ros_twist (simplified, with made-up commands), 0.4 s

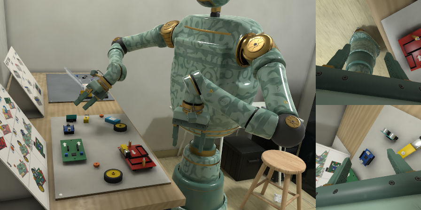R 468 -308 961, 69 -18 -70, -65 -56 -51, 82. L 309 212 972, 0 0 -100, 56 -83 0, 78. Base. Camera 930 840 1410, -57 -75 -33, -81 58 9

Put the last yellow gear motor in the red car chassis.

right_twist: {linear: {x: -0.181, y: -0.072, z: -0.069}, angular: {x: -1.08, y: 0.19, z: 0.54}}
right_gripper: {position: 0.082}
left_twist: {linear: {x: 0.000, y: 0.000, z: 0.000}, angular: {x: 0.00, y: 0.00, z: 0.00}}
left_gripper: {position: 0.078}
cmd_vel: {linear: {x: 0.000, y: 0.000}, angular: {z: 0.000}}
